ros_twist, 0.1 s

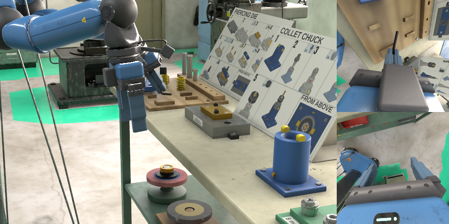R 574 -283 139, 13 -1 -99, 64 -76 9, 94. L 385 301 52, 41 33 -85, 85 20 49, 5. Base. Camera 1061 -1270 489, -37 88 -29, 92 38 0

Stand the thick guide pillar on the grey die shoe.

right_twist: {linear: {x: 0.000, y: 0.000, z: 0.000}, angular: {x: 0.00, y: 0.00, z: 0.00}}
right_gripper: {position: 0.094}
left_twist: {linear: {x: -0.067, y: 0.046, z: -0.060}, angular: {x: -0.29, y: -0.27, z: 1.27}}
left_gripper: {position: 0.000}
cmd_vel: {linear: {x: 0.000, y: 0.000}, angular: {z: 0.00}}
